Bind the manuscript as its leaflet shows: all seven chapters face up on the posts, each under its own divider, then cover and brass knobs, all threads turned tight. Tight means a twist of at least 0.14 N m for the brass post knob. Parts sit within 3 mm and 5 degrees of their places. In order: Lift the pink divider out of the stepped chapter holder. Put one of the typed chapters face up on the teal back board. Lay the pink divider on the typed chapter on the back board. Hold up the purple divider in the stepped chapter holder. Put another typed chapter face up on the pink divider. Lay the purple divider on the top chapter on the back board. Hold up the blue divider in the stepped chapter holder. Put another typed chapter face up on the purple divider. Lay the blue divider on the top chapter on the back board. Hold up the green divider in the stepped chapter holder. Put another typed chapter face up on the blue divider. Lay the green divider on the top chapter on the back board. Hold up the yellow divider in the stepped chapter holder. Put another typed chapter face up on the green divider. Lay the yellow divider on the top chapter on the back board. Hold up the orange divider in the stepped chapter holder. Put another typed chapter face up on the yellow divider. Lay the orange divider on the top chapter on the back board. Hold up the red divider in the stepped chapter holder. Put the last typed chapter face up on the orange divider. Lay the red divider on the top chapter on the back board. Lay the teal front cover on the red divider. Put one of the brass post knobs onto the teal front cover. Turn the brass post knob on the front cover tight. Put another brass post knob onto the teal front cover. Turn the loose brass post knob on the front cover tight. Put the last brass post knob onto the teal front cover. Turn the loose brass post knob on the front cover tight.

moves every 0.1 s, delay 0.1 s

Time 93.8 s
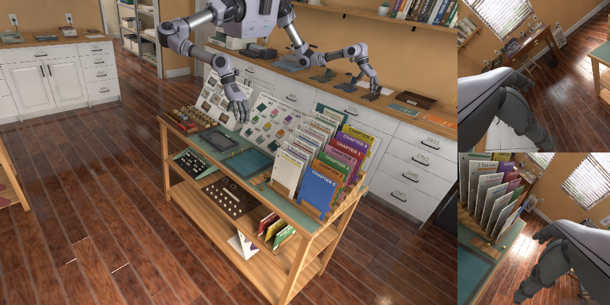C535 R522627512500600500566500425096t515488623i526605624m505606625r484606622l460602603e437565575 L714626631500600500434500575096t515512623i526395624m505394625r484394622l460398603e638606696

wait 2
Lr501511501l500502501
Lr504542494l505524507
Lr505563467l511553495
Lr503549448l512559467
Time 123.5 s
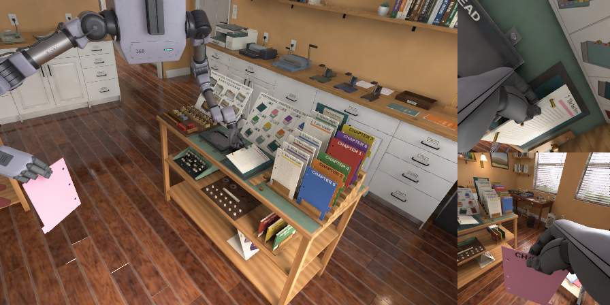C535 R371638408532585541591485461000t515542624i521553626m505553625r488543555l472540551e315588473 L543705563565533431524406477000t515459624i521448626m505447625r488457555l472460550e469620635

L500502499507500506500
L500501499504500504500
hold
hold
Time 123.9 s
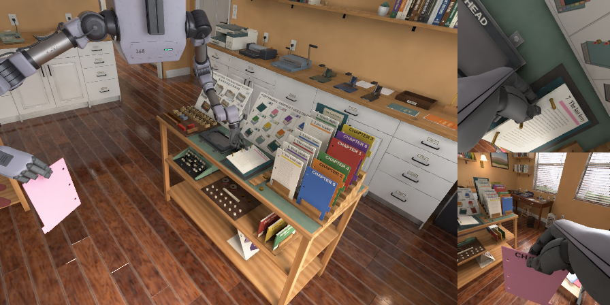C535 R371638408532585541591485461000t515542624i521553626m505553625r488543555l472540551e315588473 L543706563561545435532411468000t515459624i521447626m505447625r488457555l472460550e472621634

R509499503500499499500 Lt505472487i499518492m500512493
R520498507500498498500 Lt502490497i499506498m500504498
R531498511501496497500 L501499500t500501500i500499500m500499500
R539498514501495496500 L500498500
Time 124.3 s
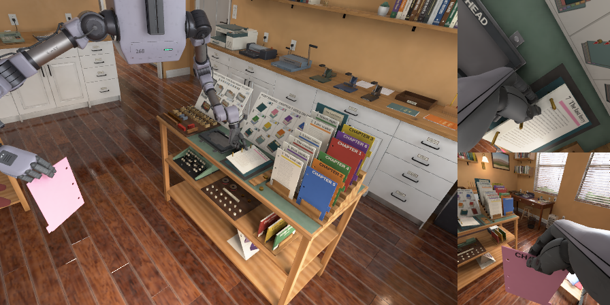C535 R375638409532585542591484462000t515542624i521553626m505553625r488543555l472540551e316589473 L543706563561545435532411468000t515459624i521447626m505446626r488457555l472460550e473621634

R548497517501494495500 L496497504
R555496520501494494500 L492497509t501500500i500500499m500500499
R558496522502493494500 L489494512t501502499i500498499m500498499
R557496521502493494500 L490488511t500505500i501492500m500495500r500501503l500501503
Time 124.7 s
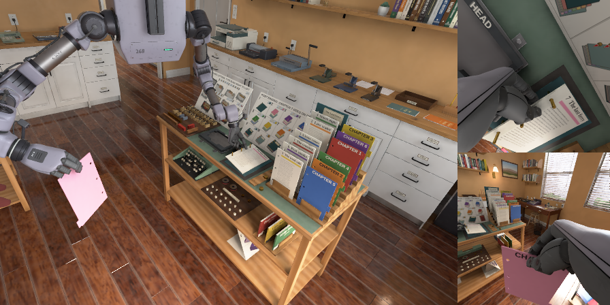C535 R395637416534582546593478470000t515542624i521553626m505553625r488543555l472540551e323599473 L541705565561545435532411468001t515461624i521445626m505444626r488457555l472460550e472619636

R558496520501493494500 L495473505501500499500t500506500i501493499m500495500r500503506l500501504
R558496520501493494500 L501458498502502495500t500503500i500498499m500499500r500503506l500501504
R558496521501494494500 L510453485504506484500t500504500i500498499m500497499r500501506l500501505
R559496521501493494500 L516455474508510472500t500505500i500496500m500495499r500500505
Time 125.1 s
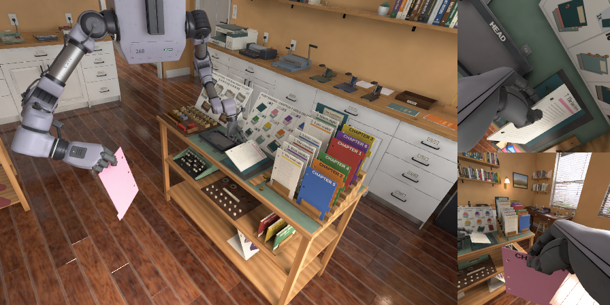C535 R419635425536578551593471479000t515542624i521553626m505553625r488543555l472540551e340614474 L539695567562545435529411466013t515466624i522438625m505439626r489460561l473461554e472613643

R557495520501493494500 L517459465510512465500m500495500l500501504
R559495520501493494500t505526488m500490495 L514461463511513463500i500498500m500498500
R558496521502493494500 L509469468510511469500
R559496522502493494500 L504476473509509475500
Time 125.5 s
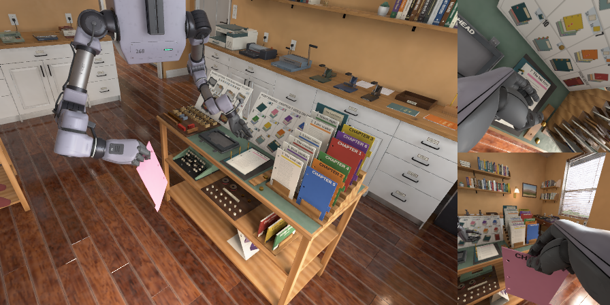C535 R440633432537575555592464487000t515542624i521553626m505553625r488543555l472540551e365624476 L545678556566527430490411455021t515471624i522435625m505435625r489460565l473462559e462619635

R558496521501493494500 L501475472509508475500
R558496521501493494500t505529485i498480491m500488494 L498472468510509472500
R559496520501493494500t506533483i498479490m500486493 L496473466511509473500
R558495520501494494500t506536480i498477488m500485491 L495476469510508477500
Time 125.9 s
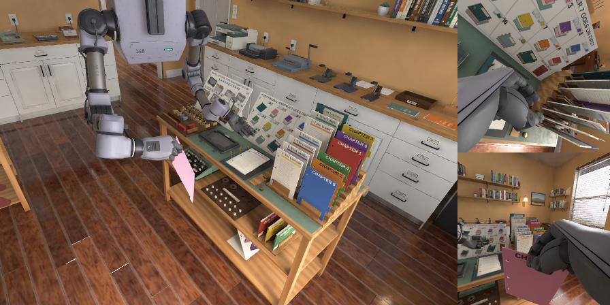C535 R468632442537569562589455496000t515542624i521553626m505553625r488543555l472540551e391626480 L546664542564510424447434447021t515471624i522435625m505435625r489460566l473462560e457625626

R559495521501494494500t506535480 L493478469510508478500
R557496521501494495500 L490479469510508478500
R557496521500493495500 L488478466511508476500
R558495520500493494500 L485477463513509475500
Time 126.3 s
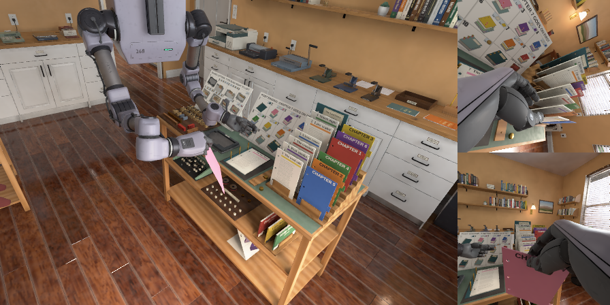C535 R493630451536565567585448504000t515542624i521553626m505553625r488543555l472540551e412620483 L542654529557502418424464446021t515471624i522435625m505435625r489460566l473462560e456629619

R551496518501494494500 L486481466512508478500
R544497515501496495500 L486485469510507480500
R534498512500497497500 L482485465512507478500
R525498508500498498500 L477483457515508473500
